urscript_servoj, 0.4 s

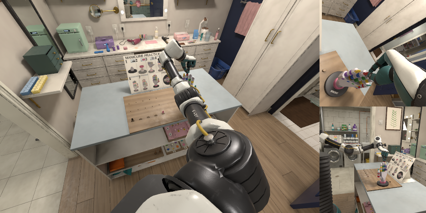R joints 48 45 52 -18 -95 55, 394 -732 257, -25 -15 -96, -9 -98 17, 0, tips 16 40 124, 17 52 126, 7 45 63, -10 43 56, -22 42 51. Torso joints 375. Base. Head -48 46. Camera 55 -65 678, 45 -51 -73, -74 -67 1
servoj([0.8351, 0.7866, 0.9116, -0.3163, -1.6586, 0.9656])
rq_move(255)
set_thumb([0.016, 0.040, 0.124])
set_index([0.017, 0.052, 0.126])
set_middle([0.007, 0.045, 0.063])
set_ring([-0.010, 0.043, 0.056])
set_little([-0.022, 0.042, 0.051])
set_torso([0.375])
set_base([0.000, 0.000, 0.0000])
set_head([-0.8358, 0.7992])

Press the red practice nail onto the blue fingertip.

servoj([0.8400, 0.7803, 0.8972, -0.3194, -1.6514, 0.9693])
set_thumb([0.018, 0.051, 0.120])
set_index([0.018, 0.041, 0.121])
set_head([-0.8331, 0.7992])
